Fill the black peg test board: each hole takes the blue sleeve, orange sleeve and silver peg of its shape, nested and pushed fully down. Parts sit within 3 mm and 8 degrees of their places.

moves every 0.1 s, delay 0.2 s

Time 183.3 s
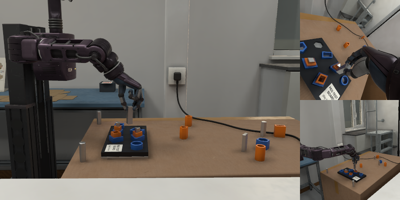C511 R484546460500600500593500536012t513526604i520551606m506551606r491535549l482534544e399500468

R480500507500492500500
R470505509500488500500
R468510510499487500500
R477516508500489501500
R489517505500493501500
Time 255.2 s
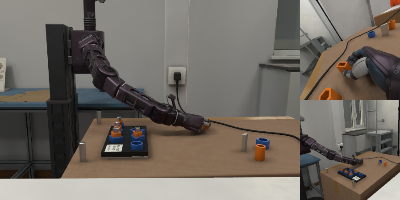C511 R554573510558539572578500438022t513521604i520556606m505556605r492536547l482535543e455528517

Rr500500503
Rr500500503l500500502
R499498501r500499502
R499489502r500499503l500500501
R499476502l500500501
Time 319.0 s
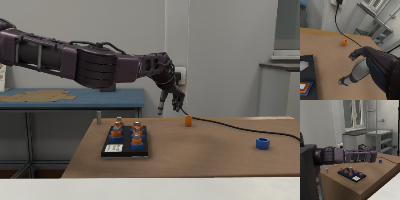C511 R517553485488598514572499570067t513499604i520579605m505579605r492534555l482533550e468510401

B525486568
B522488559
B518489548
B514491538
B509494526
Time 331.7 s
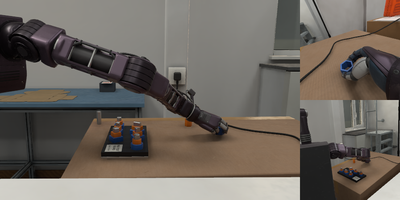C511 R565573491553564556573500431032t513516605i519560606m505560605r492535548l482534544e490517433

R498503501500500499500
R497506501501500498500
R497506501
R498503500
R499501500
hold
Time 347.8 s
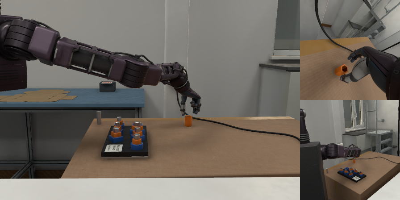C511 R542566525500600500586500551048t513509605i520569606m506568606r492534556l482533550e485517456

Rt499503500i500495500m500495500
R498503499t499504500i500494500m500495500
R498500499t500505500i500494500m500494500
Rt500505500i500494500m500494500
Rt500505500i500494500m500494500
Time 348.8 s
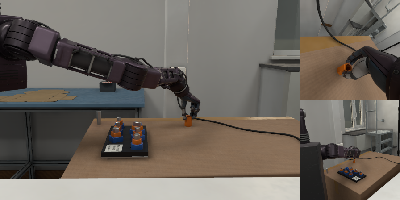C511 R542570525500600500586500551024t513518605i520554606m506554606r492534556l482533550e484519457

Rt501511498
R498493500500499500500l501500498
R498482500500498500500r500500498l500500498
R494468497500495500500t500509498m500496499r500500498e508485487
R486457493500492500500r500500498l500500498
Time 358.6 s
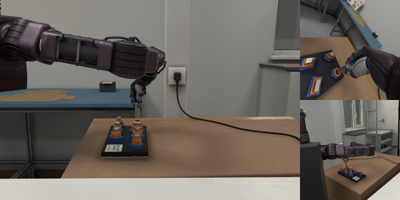C511 R488552499500600500448500585012t513526605i520550605m505551605r492535549l482534544e486506417

Rm500495498
hold
R498500500501497500500
R498500499501493500500
R499501498502489500500
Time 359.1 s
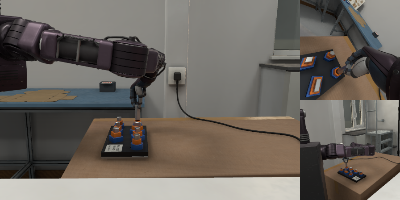C511 R488552499500600500448500585012t513526605i520550605m506551606r492535550l482534545e486506417

R499501498502487500500
R499502499502489500500
R499503500
R499505500
R499507500
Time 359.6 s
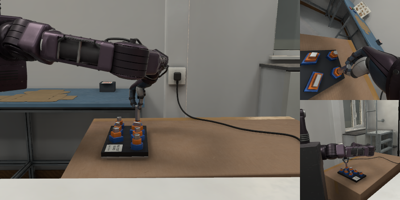C511 R488553498500600503435498576012t513526605i520550605m506551606r492535550l482534545e486507418

R499509500
R499512500
R499516500
R498518500
R498517500
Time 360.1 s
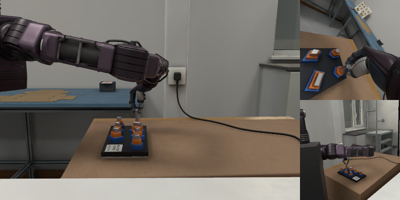C511 R488558498500600503434498575012t513526605i520550605m506551606r492535550l482534545e486508419

R498515501
R499511500
R499506500
Rt501505499l500499500
hold
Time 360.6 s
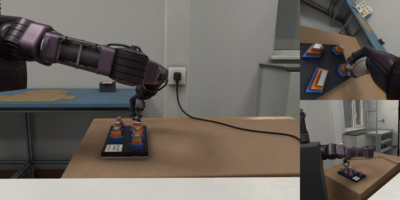C511 R488565498499600503434498575012t513526605i520550605m506551606r492535550l482534545e486511419

Rt501507498
Rt500505499m499496499
Rt500502500m500499500
Rt500499500i500501500m500501500
Rt500497500i500504500m501504500
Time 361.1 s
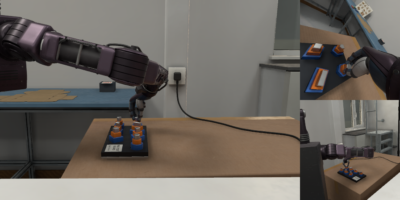C511 R488565498500600503434498575012t513526605i520549605m505551605r492535550l482534545e485511419

Rt500495500i500506500m500506500
Rt500484499i500517500m500517500r500500502l500500501
Rt500488499i500514500m500519499
Rm500512499r500500503l500500501
Rm500502500l500500501
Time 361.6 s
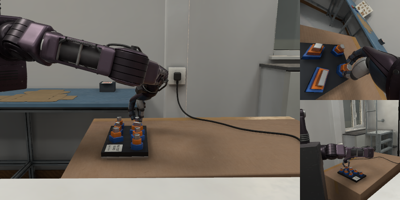C511 R488565498500600503434498575034t513515605i520561605m506563605r492535551l482534546e485511419

Rm500497501l500500501
R499498501r500500501l500500501
R499490501l500500501
R499479501l500500501
R499465500r500499501l500500501
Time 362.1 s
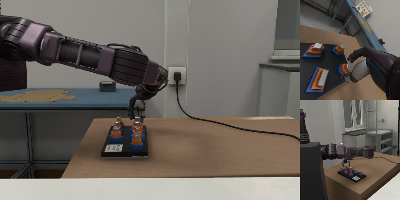C511 R488565498500600503434498575044t513511604i520567605m506568605r492535554l482533548e485511419

R499456500l500500501
R499452500
R499456500r500499501l501500501
R499464500l501499501
R499475500
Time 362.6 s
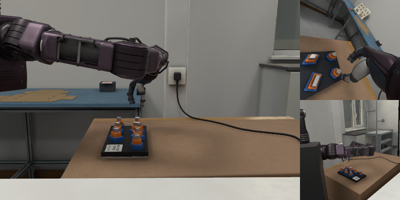C511 R488548498500600503434498576044t513511604i520567605m506567605r492534555l481533549e486506418

R499487500
R499495501
hold
hold
hold
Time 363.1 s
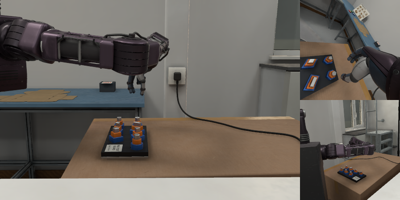C511 R488539498500600503434498575044t513511604i520567605m506567605r492533556l482532550e487504419

hold
hold
hold
hold
hold
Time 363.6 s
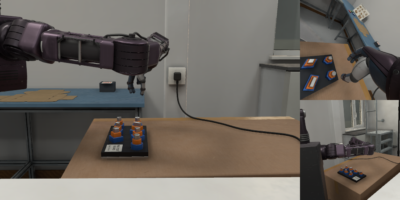C511 R488539498500600503434498575044t513511604i520567605m506567605r492533556l482532550e487504419

hold
hold
hold
hold
hold
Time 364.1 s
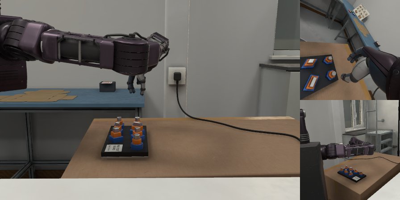C511 R488539498500600503434498575044t513511604i520567605m506567605r492533556l482532550e487504419

done
